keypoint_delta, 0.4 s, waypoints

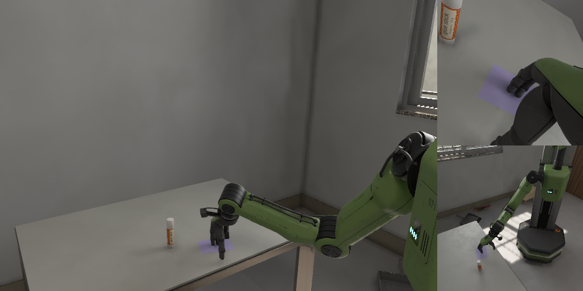R 9 611 967, 0 99 -11, -21 11 97, 76, tips 15 1 125, 24 92 126, 7 93 125, -10 40 66. Camera 1101, 0 27 96, 100 -1 0

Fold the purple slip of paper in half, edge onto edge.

R499492499502501497499501505t500500500i500500500m499500500r500500500
